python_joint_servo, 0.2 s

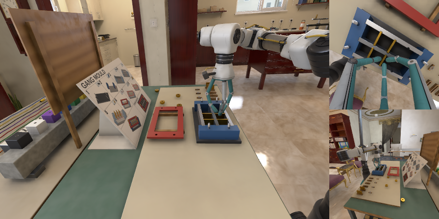R joints 62 94 -45 131 -82 95 -39, 326 -342 70, 0 2 -100, -22 -98 -2, 15, tips 0 -17 199, 10 7 198, -10 6 199. Torso joints 256. Base. Camera 606 230 417, -8 -88 -47, -99 12 -6
arm.servo_j([1.079, 1.633, -0.788, 2.280, -1.423, 1.667, -0.681])
arm.gripper.move(0.015)
arm.move_thumb(0.000, -0.017, 0.199)
arm.move_index(0.010, 0.007, 0.198)
arm.move_middle(-0.010, 0.006, 0.199)
torso.move(0.256)
base.move(0.000, 0.000, 0.000)

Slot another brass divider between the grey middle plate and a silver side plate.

arm.servo_j([1.103, 1.714, -0.767, 2.248, -1.360, 1.684, -0.771])
arm.gripper.move(0.022)
arm.move_index(0.015, 0.008, 0.200)
arm.move_middle(-0.015, 0.009, 0.199)
